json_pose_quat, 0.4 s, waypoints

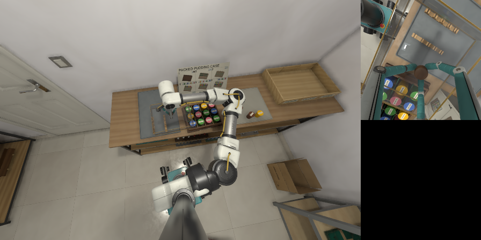R 499 -86 162, 1 -1 -100, 99 -13 1, 23, tips 0 -17 199, 15 9 199, -16 9 199. Base. Camera 99 -24 982, 37 -13 -92, -32 -95 0
{"arm": {"position": [0.499, -0.086, 0.162], "rotation": [0.006, 0.752, 0.660, -0.001], "gripper": 0.023, "thumb": [0.000, -0.017, 0.199], "index": [0.015, 0.009, 0.199], "middle": [-0.016, 0.009, 0.199]}, "base": [0.000, 0.000, 0.000]}

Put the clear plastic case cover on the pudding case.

{"arm": {"position": [0.479, -0.205, 0.163], "rotation": [0.005, 0.750, 0.661, -0.007], "gripper": 0.007, "thumb": [0.000, -0.010, 0.197], "index": [0.006, 0.003, 0.195], "middle": [-0.006, 0.003, 0.195]}}
